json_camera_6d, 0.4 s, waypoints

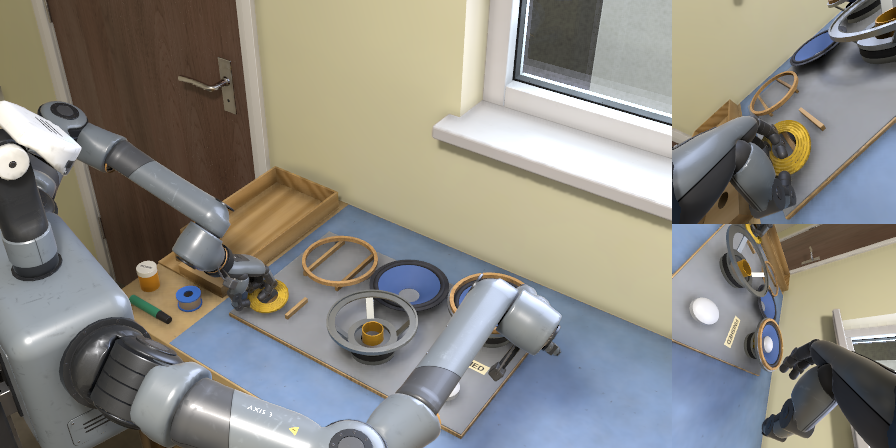R 338 179 1430, 59 44 68, -39 -58 72, 67, tips 17 5 124, 27 88 125, 6 89 125, -13 40 66. L -170 161 1766, 4 81 58, -70 44 -57, 7, tips 17 -29 107, 25 -60 108, 6 -44 70, -13 -41 62. Base. Camera 1193, -4 -80 -59
{"right": {"position": [0.338, 0.179, 1.430], "rotation": [-0.708, 0.687, 0.165, -0.392, -0.577, 0.717], "gripper": 0.067, "thumb": [0.017, 0.005, 0.124], "index": [0.027, 0.088, 0.125], "middle": [0.006, 0.089, 0.125], "ring": [-0.013, 0.040, 0.066]}, "left": {"position": [-0.170, 0.161, 1.766], "rotation": [0.715, 0.387, -0.582, -0.698, 0.438, -0.567], "gripper": 0.007, "thumb": [0.017, -0.029, 0.107], "index": [0.025, -0.060, 0.108], "middle": [0.006, -0.044, 0.070], "ring": [-0.013, -0.041, 0.062]}, "base": [0.000, 0.000, 0.000]}

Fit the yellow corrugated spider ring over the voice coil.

{"right": {"position": [0.337, 0.179, 1.429], "rotation": [-0.708, 0.687, 0.165, -0.392, -0.577, 0.717], "gripper": 0.067, "thumb": [0.017, 0.005, 0.124], "index": [0.027, 0.088, 0.125], "middle": [0.006, 0.089, 0.125], "ring": [-0.013, 0.040, 0.066]}, "left": {"position": [-0.161, 0.108, 1.719], "rotation": [0.702, 0.402, -0.587, -0.712, 0.421, -0.563], "gripper": 0.005, "thumb": [0.017, -0.030, 0.107], "index": [0.025, -0.059, 0.108], "middle": [0.006, -0.044, 0.071], "ring": [-0.013, -0.041, 0.063]}, "base": [0.000, 0.000, 0.000]}
